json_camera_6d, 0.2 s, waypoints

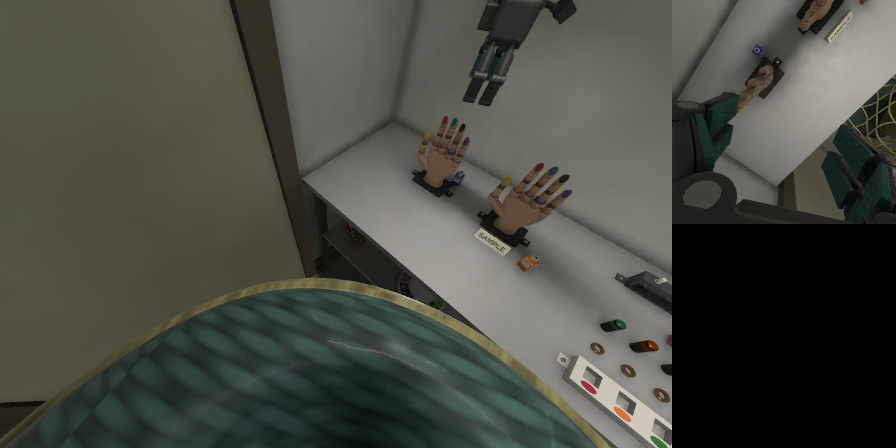R 298 -284 500, 0 56 83, -40 76 -51, 94. Camera 1366, 0 -56 -83
{"arm": {"position": [0.298, -0.284, 0.500], "rotation": [0.915, 0.333, -0.226, -0.403, 0.762, -0.507], "gripper": 0.094}}

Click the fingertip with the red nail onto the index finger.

{"arm": {"position": [0.299, -0.282, 0.496], "rotation": [0.915, 0.333, -0.227, -0.403, 0.757, -0.514], "gripper": 0.112}}
